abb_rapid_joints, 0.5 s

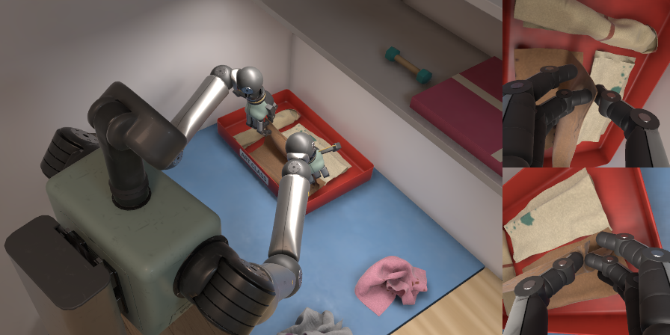R joints 35 -9 -32 73 1 -75 154, 711 68 104, 54 14 -83, -38 -84 -39, 0, tips 0 -12 146, 23 19 146, 0 6 145, -23 20 146. L joints 47 10 6 62 -69 -84 -120, 739 285 123, 36 1 -93, 93 2 36, 0, tips 0 13 146, 23 -18 147, 0 -1 138, -23 -20 146. Torso joints 772. Base. Camera -284 -606 1349, 50 47 -73, 69 -73 1
T_ROB_R: MoveAbsJ [35.1,-9.5,-32.1,72.5,0.8,-74.6,154.0], vmax, fine, tool0;
T_ROB_R: g_MoveTo 0.0;
T_ROB_R: Set_thumb [0.0,-11.9,145.7];
T_ROB_R: Set_index [23.0,19.3,146.2];
T_ROB_R: Set_middle [0.0,5.8,144.5];
T_ROB_R: Set_ring [-23.0,19.5,146.4];
T_ROB_L: MoveAbsJ [46.5,9.7,6.2,62.0,-69.1,-84.2,-119.8], vmax, fine, tool0;
T_ROB_L: g_MoveTo 0.0;
T_ROB_L: Set_thumb [0.0,13.3,145.8];
T_ROB_L: Set_index [23.0,-18.2,146.5];
T_ROB_L: Set_middle [0.0,-1.3,138.1];
T_ROB_L: Set_ring [-23.0,-20.0,146.5];
Set_torso [771.6];
Set_base [0.0,0.0,0.0];

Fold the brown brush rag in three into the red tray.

T_ROB_R: MoveAbsJ [35.0,-9.5,-33.7,68.9,9.0,-66.1,152.1], vmax, fine, tool0;
T_ROB_R: Set_thumb [0.0,-7.7,144.2];
T_ROB_R: Set_index [23.0,19.4,146.1];
T_ROB_R: Set_middle [0.0,-1.6,141.0];
T_ROB_R: Set_ring [-23.0,19.6,146.3];
T_ROB_L: MoveAbsJ [43.5,14.9,-5.8,65.8,-55.4,-72.9,-120.3], vmax, fine, tool0;
T_ROB_L: Set_thumb [0.0,7.7,143.7];
T_ROB_L: Set_index [23.0,-18.5,146.6];
T_ROB_L: Set_middle [0.0,6.0,133.9];
T_ROB_L: Set_ring [-23.0,-20.7,146.5];
Set_torso [770.6];
